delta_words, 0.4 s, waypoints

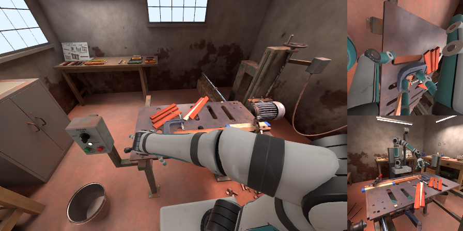R -113 529 392, -7 81 58, 60 -43 68, 63, tips 0 -47 147, 113 -36 129, 21 29 147, -21 29 147, -113 -37 129. Base. Head -7 40. Camera 630, 0 64 77, 100 0 0

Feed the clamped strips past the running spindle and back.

R right 82 up 5 away 73 tipnear 2 cw 17 tipleft 4 close 16t500514498i498500502m494493498r506492498l501500501 B500500500
